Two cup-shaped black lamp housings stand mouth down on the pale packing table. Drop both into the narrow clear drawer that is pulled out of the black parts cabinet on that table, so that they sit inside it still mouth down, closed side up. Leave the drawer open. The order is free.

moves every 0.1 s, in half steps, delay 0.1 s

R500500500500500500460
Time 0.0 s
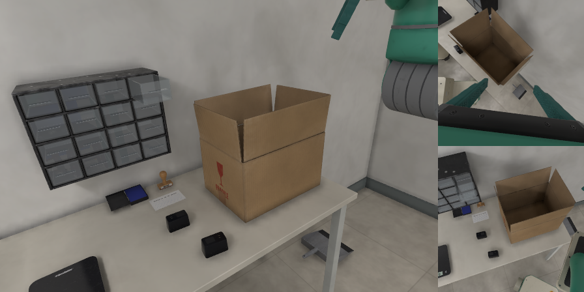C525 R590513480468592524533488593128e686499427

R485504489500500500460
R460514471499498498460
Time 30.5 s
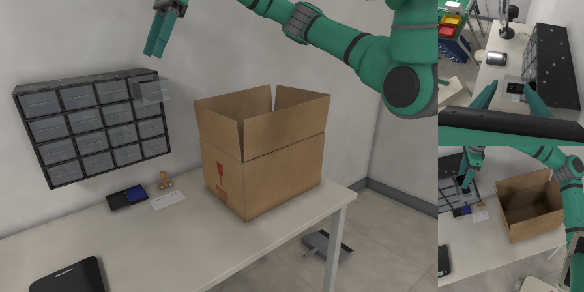C525 R452513440457586472445500583073e565501474

R516486491
hold
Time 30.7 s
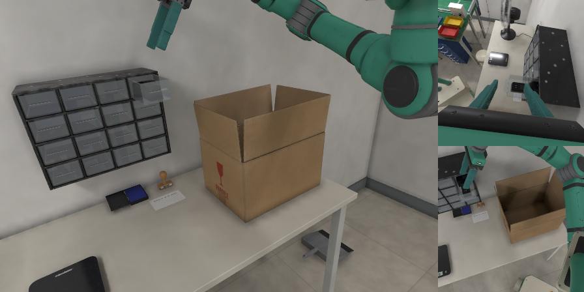C525 R455510438457586472445500583073e567500474

hold
hold
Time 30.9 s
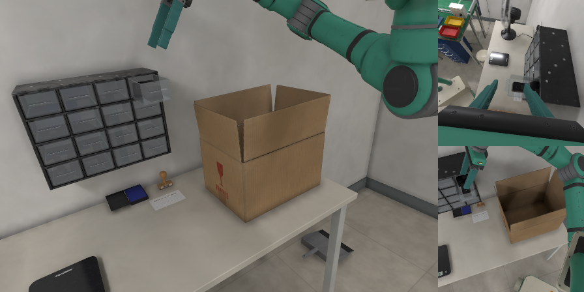C525 R455510438457586472445500583073e566500474

hold
hold
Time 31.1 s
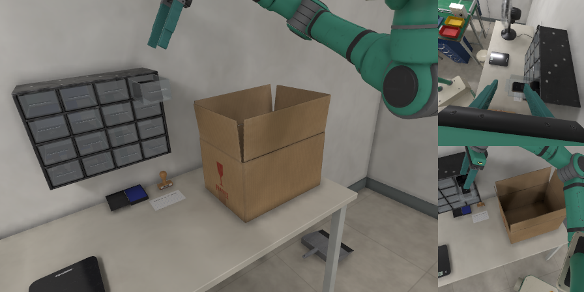C525 R455510438457586471445500583073e566500474

hold
hold
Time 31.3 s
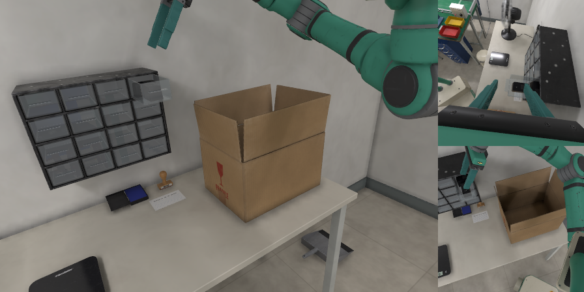C525 R455510438457586471445500583073e566500474

hold
hold
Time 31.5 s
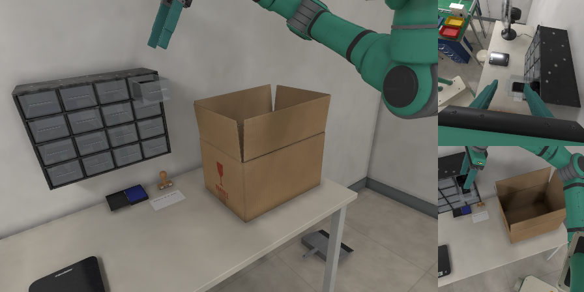C525 R455510438457586471445500583073e566500474

done
